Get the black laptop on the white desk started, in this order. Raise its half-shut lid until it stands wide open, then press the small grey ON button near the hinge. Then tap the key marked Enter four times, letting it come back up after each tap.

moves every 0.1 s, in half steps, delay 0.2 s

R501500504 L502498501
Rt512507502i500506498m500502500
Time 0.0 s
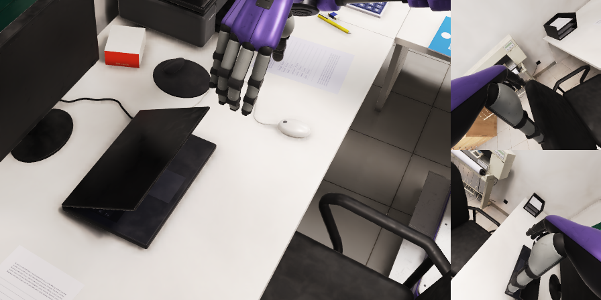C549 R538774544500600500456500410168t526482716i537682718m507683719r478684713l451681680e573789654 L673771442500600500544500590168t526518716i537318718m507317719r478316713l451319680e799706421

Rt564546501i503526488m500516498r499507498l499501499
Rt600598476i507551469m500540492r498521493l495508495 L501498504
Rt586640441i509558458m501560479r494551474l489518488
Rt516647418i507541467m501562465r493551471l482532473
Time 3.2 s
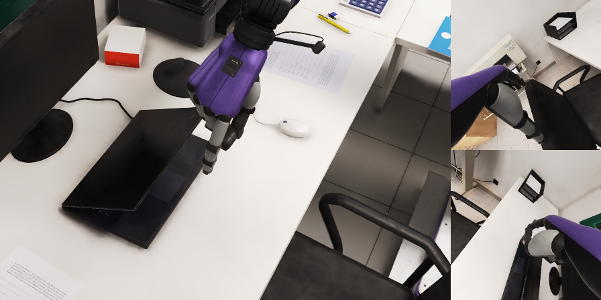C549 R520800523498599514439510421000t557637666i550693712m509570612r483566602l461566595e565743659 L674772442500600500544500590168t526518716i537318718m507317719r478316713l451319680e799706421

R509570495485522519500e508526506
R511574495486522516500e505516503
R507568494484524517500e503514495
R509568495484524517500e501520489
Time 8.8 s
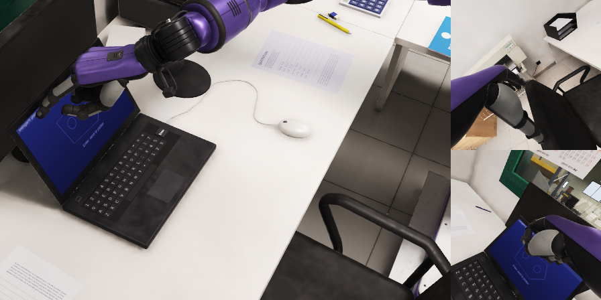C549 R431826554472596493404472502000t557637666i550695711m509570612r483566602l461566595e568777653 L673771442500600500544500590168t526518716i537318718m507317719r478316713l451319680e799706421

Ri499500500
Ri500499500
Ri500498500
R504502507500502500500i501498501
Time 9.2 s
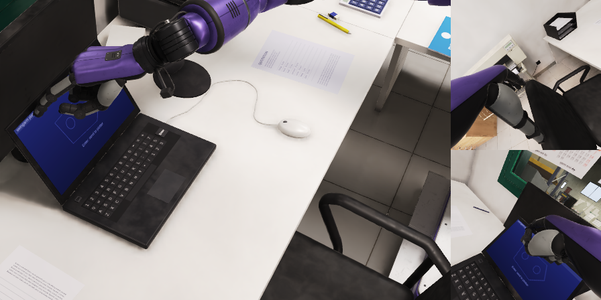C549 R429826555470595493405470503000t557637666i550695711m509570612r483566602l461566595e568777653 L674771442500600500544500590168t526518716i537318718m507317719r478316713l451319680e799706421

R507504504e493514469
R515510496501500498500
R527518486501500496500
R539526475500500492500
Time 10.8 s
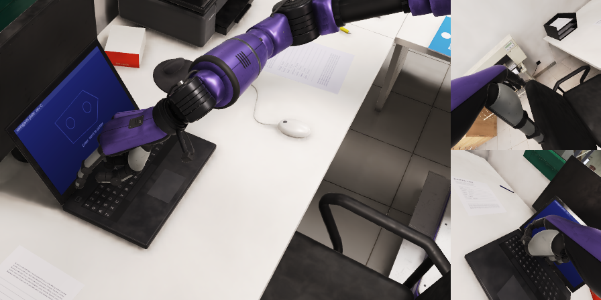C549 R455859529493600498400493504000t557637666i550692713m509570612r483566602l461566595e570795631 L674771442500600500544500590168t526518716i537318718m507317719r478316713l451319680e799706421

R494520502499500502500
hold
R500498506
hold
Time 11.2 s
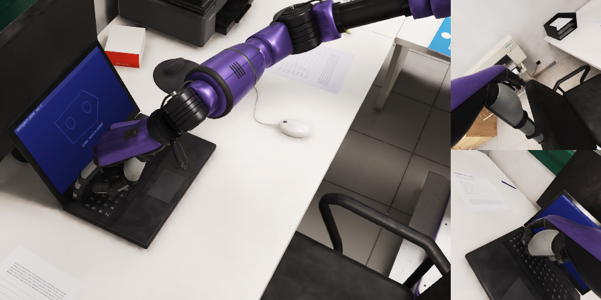C549 R453866527495600497400495504000t557637666i550692713m509570612r483566602l461566595e571799627 L674771442500600500544500590168t526518716i537318718m507317719r478316713l451319680e799706421

hold
hold
hold
R500500506
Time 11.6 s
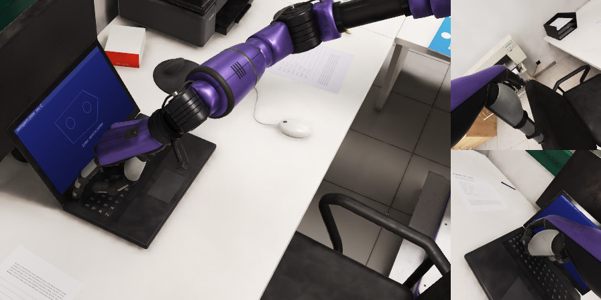C549 R453866528493600497400493504000t557637666i550692713m509570612r483566602l461566595e571799628 L674771442500600500544500590168t526518716i537318718m507317719r478316713l451319680e799706421

hold
hold
hold
hold
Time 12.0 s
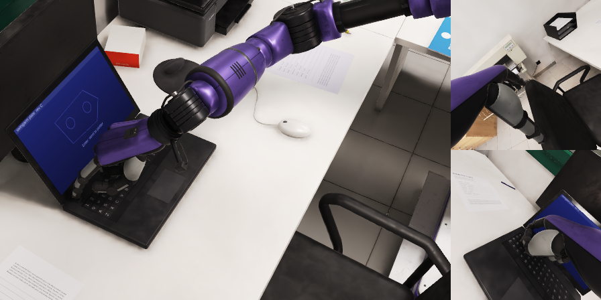C549 R453866528493600497400494504000t557637666i550692713m509570612r483566602l461566595e571799628 L674771442500600500544500590168t526518716i537318718m507317719r478316713l451319680e799706421

R503508503
R502520501
R504524501
R502520501
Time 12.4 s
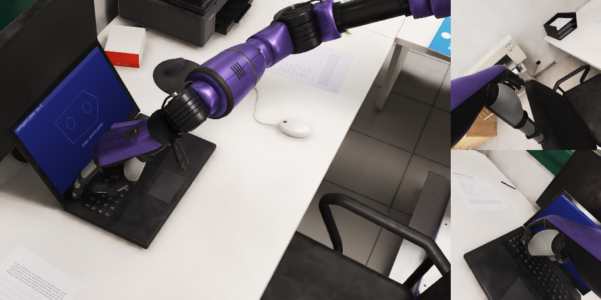C549 R453867528493600497400494504000t557637666i550692713m509570612r483566602l461566595e571799628 L674771442500600500544500590168t526518716i537318718m507317719r478316713l451319680e799706421

hold
hold
hold
hold
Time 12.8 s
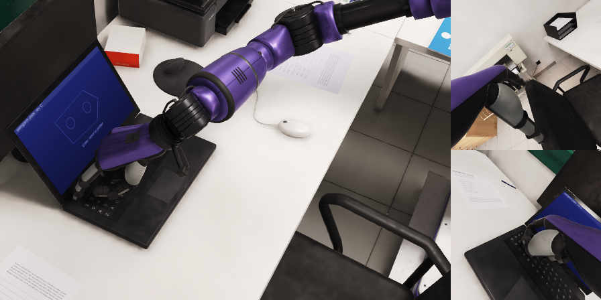C549 R453871528492600497400492504000t557637666i550693712m509570612r483566602l461566595e572801627 L674771442500600500544500590168t526518716i537318718m507317719r478316713l451319680e799706421

R503490503
R505474505
R511456509i501499500e489486482
R518450518501498496500
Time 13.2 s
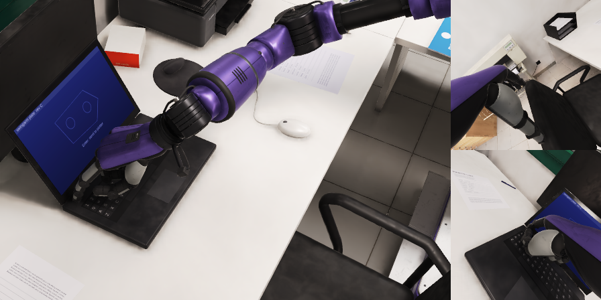C549 R453869528492600497400492504000t557637666i550693712m509570612r483566602l461566595e572801628 L673771442500600500544500590168t526518716i537318718m507317719r478316713l451319680e799706421

R527458536
R536474548
R541492555i499500500e497474542
R539500558e496470538
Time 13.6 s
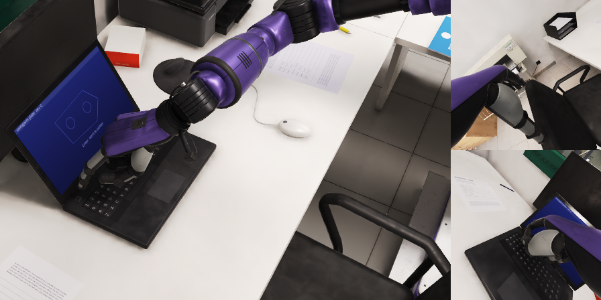C549 R458860532492600496400492503000t557637666i551692712m509570612r483566602l461566595e570796635 L674771442500600500544500590168t526518716i537318718m507317719r478316713l451319680e799706421

R537500558e500478531
R535500557e503486524
R534500555e503492518
R534502553e512516511
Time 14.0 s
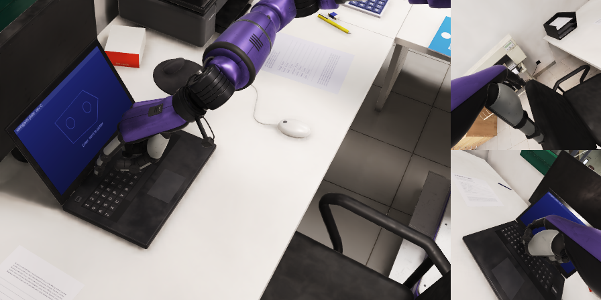C549 R467859542491599495400491503000t557637666i550692712m509570612r483566602l461566595e571787652 L674771442501600500544500590168t526518716i537318718m507317719r478316713l451319680e798706421

R536502552e520544505
R541504557e530566504
R545506558e540578503
R548506559e545584498
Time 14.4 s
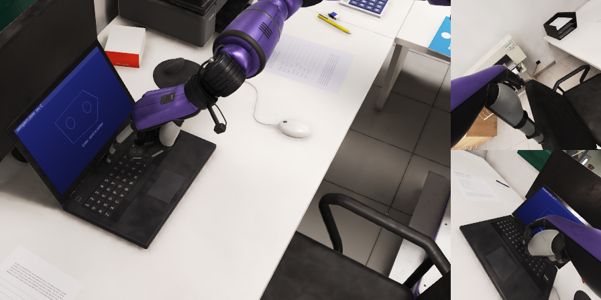C549 R473858550491599495400492503000t557637666i550692712m509570612r483566602l461566595e576786664 L674771442500600500544500590168t526518716i537318718m507317719r478316713l451319680e799706421

R555506561e544570502
R562506566
R564504571
R565504575
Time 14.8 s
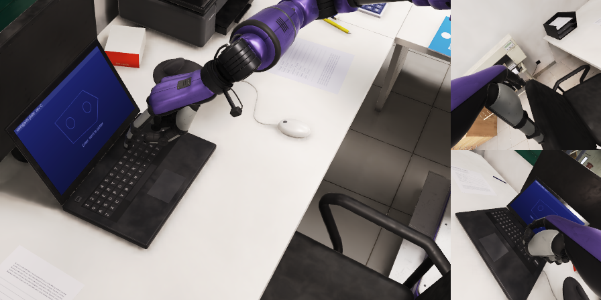C549 R483858564492600494400492503000t557637666i550692712m509570612r483566602l461566595e591805672 L674772442501600500544499590168t526518716i537318718m507317719r478316713l451319680e798706421

R562506574e535506534
R558508567e530502531
R546518553e519502517
R532530541e508500506
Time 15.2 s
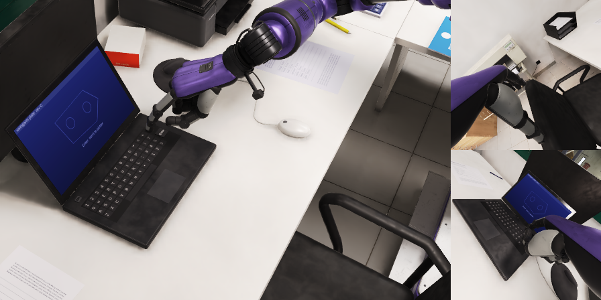C549 R498858583491599495400491503000t557637666i550692712m509570612r483566602l461566595e608812685 L674771442501600500544500590168t526518716i537318718m507317719r478316713l451319680e798706421

R518534528e495498497
R509530518e487498491
R505518509
R503504503
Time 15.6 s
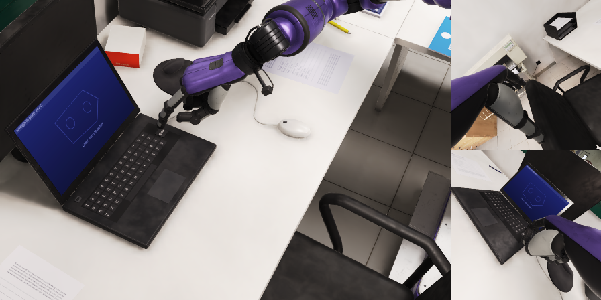C549 R504864591493600496400493503000t557637666i550692712m509570612r483566602l461566595e618814692 L674771442500600500544500590168t526518716i537318718m507317719r478316713l451319680e799706421

hold
hold
hold
hold
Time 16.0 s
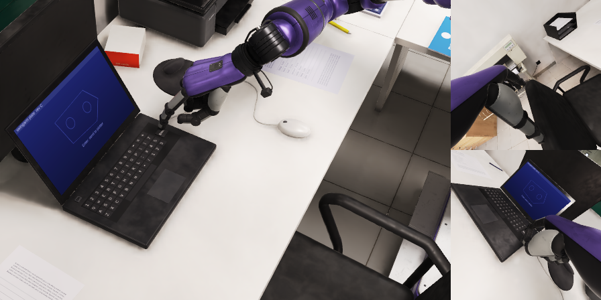C549 R505865591494600497400494503000t557637666i550692712m509570612r483566602l461566595e618814692 L674771442500600500544500590168t526518716i537318718m507317719r478316713l451319680e799706421

hold
R502498499
hold
hold
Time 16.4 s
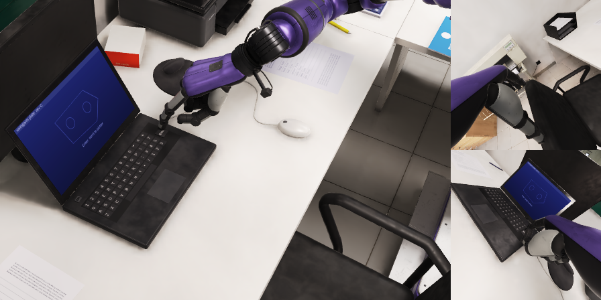C549 R505865591494600497400494503000t557637666i550692712m509570612r483566602l461566595e618814692 L674771442500600500544500590168t526518716i537318718m507317719r478316713l451319680e799706421

hold
R499522502
R496540501
R498532501
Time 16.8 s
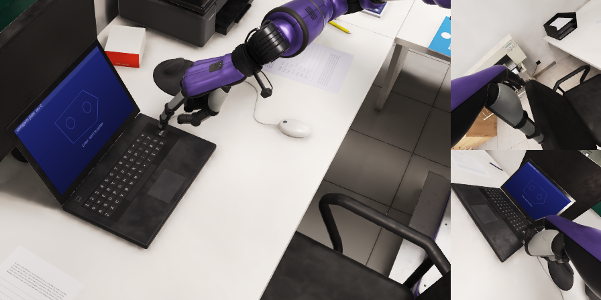C549 R504866591494600497400494503000t557637666i550692712m509570612r483566602l461566595e618814692 L674771442500600500544500590168t526518716i537318718m507317719r478316713l451319680e799706421

R501504502
R503482503i501500500
R502466501e466484489
R502472499
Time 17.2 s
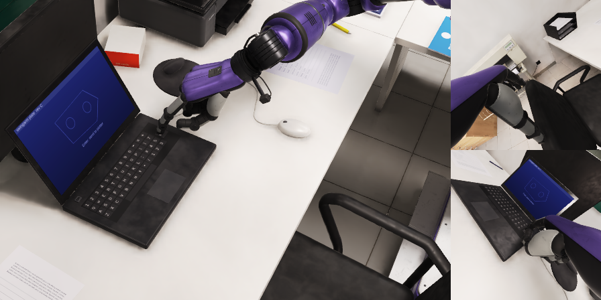C549 R504870591493600497400493503000t557637666i550693712m509570612r483566602l461566595e619816691 L674771442500600500544500590168t526518716i537318718m507317719r478316713l451319680e799706421

R502492499
R501520502
R501538502
R502530501
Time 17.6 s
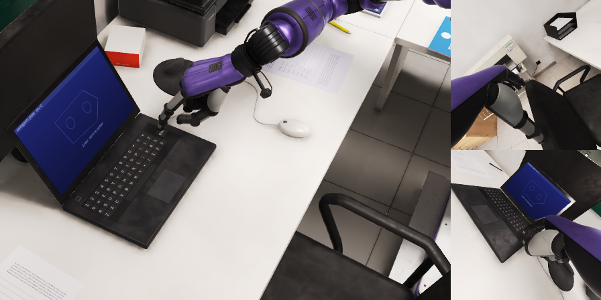C549 R504866591494600497400494503000t557637666i551692712m509570612r483566602l461566595e617814692 L674771442500600500544500590168t526518716i537318718m507317719r478316713l451319680e799706421

R502504501
R502482501
R501466502
R501470502e465482487
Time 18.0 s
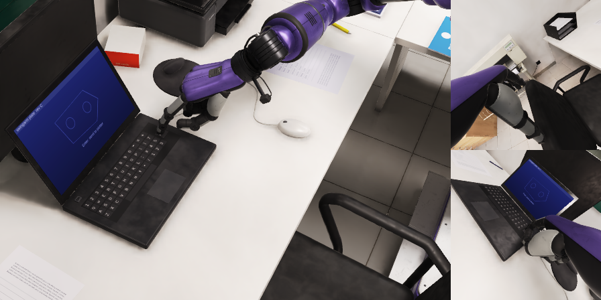C549 R504870591493600497400493503000t557637666i551693712m509570612r483566602l461566595e619816691 L674771442500600500544500590168t526518716i537318718m507317719r478316713l451319680e799706421

R502490499
R500520500
R501540502
R502530501
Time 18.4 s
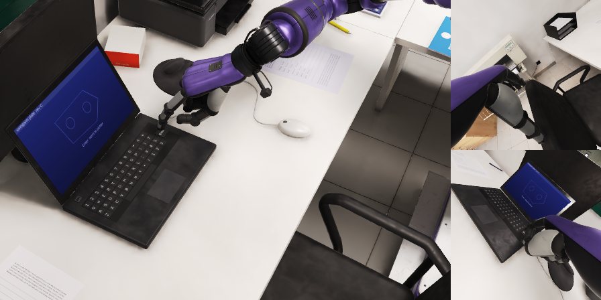C549 R504866591494600497400494503000t557637666i551692712m509570612r483566602l461566595e617814692 L674771442500600500544500590168t526518716i537318718m507317719r478316713l451319680e799706421

R502504501
R502482501
R501466502
R501470502
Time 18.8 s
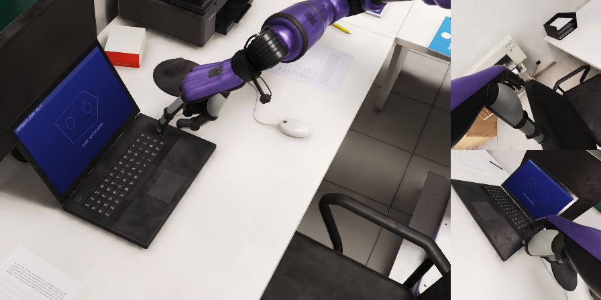C549 R504870591493600497400493504000t557637666i551693712m509570612r483566603l461566595e619816691 L674771442500600500544500590168t526518716i537318718m507317719r478316713l451319680e799706421

R502490501
R500522500e477496486
R500540500e484500486
R502528501
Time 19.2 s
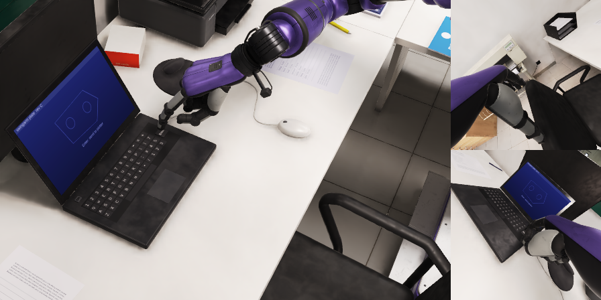C549 R504866591494600497400494504000t557637666i551692712m509570612r483566602l461566595e618815691 L674771442500600500544500590168t526518716i537318718m507317719r478316713l451319680e799706421

R502504501
R502484501
R501466502
R501470502
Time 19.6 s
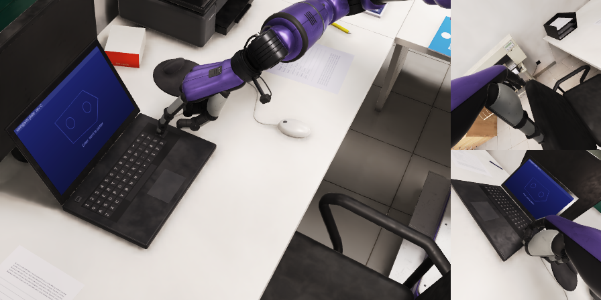C549 R504870591493600497400493503000t557637666i551693712m509570612r483566602l461566595e619815691 L674771442500600500544500590168t526518716i537318718m507317719r478316713l451319680e799706421

R502486501
hold
hold
R504482499
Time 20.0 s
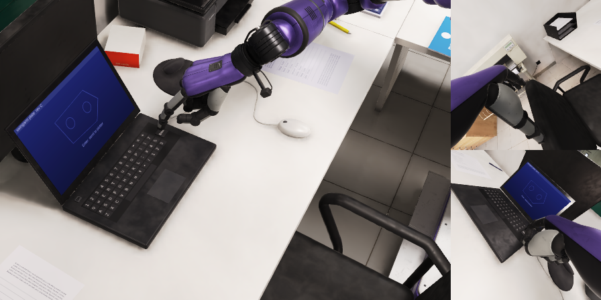C549 R504865591494600497400494504000t557637666i551692712m509570612r483566602l461566595e618814692 L674771442500600500544500590168t526518716i537318718m507317719r478316713l451319680e799706421

R508464498
R512444492e463482488
R518432489500500500500e456476485
R525420478e448474479
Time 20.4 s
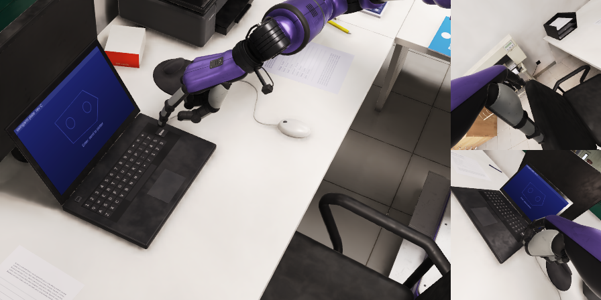C549 R505860591494600497400494504000t557637666i551692712m509570612r483566603l461566595e617814691 L674771442500600500544500590168t526518716i537318718m507317719r478316713l451319680e799706421

R532412468e438470472
R535408461e426464465
R536412459e420460460
R535424461e423458462
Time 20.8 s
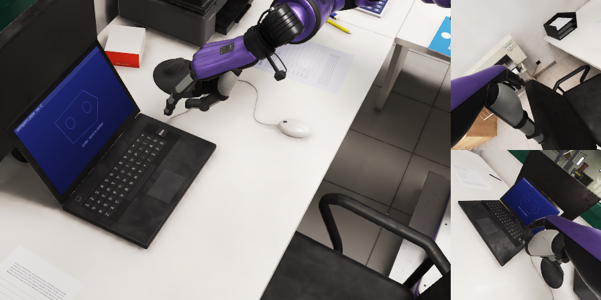C549 R511843585492600496400492504000t557637666i551692712m509570612r483566602l461566595e613811691 L674771442500600500544500590168t526518716i537318718m507317719r478316713l451319680e799706421

R530438467e429458462
R522454475501498496500e441462467
R514466484
R509484493
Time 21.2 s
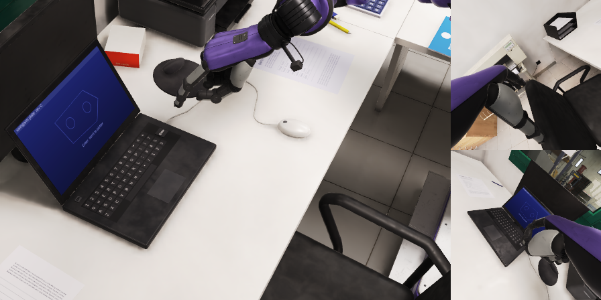C549 R517827577492600496400492504000t557637666i551692712m509570612r483566602l461566595e603806686 L674771442500600500544500590168t526518716i537318718m507317719r478316713l451319680e799706421

R504494499
hold
hold
hold
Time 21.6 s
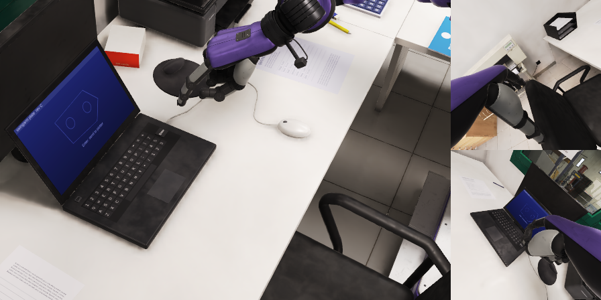C549 R519824576493600497400493504000t557637666i551692712m509570612r483566602l461566595e599803684 L674771442500600500544500590168t526518716i537318718m507317719r478316713l451319680e799706421

hold
hold
hold
hold
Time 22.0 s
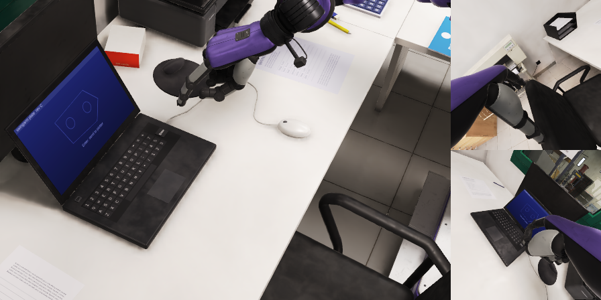C549 R519824575493600497400494504000t557637666i551692712m509570612r483566602l461566595e599803684 L674771442500600500544500590168t526518716i537318718m507317719r478316713l451319680e799706421

hold
hold
hold
hold
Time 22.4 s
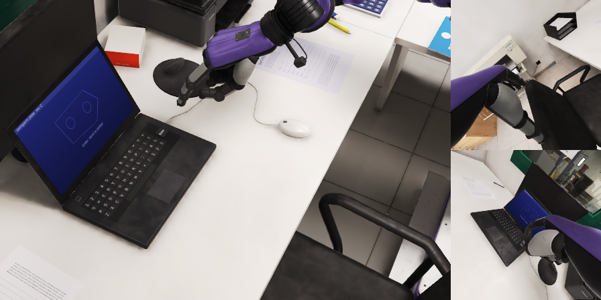C549 R519824575493600497400494504000t557637666i551692712m509570612r483566602l461566595e599803684 L674771442500600500544500590168t526518716i537318718m507317719r478316713l451319680e799706421

done
